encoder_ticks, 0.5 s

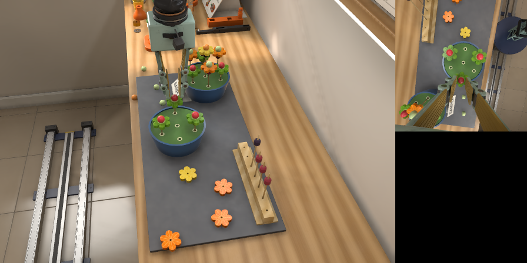R joints -40 39 104 0 37 -50, 611 492 973, 0 0 -100, -100 0 0, 29. Torso joints 153. Camera 534 -356 1648, 12 69 -71, 99 -17 1
1590,2490,3232,2048,2472,1479,29,153

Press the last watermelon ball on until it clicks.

1590,2487,3231,2048,2477,1479,0,153
